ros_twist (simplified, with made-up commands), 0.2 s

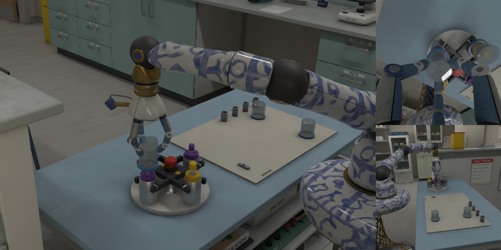R 495 406 176, 0 -1 -100, 16 -99 1, 41, tips 0 -27 145, 25 15 146, -25 15 145. Base. Camera -310 1124 764, 61 -66 -44, -72 -69 3

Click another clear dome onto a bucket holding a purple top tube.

twist: {linear: {x: 0.001, y: 0.000, z: -0.062}, angular: {x: -0.01, y: -0.02, z: 0.00}}
gripper: {position: 0.026}
thumb: {thumb_x: 0.000, thumb_y: 0.000, thumb_z: 0.000}
index: {index_x: 0.000, index_y: 0.000, index_z: 0.000}
middle: {middle_x: 0.000, middle_y: 0.000, middle_z: 0.000}
cmd_vel: {linear: {x: 0.000, y: 0.000}, angular: {z: 0.00}}
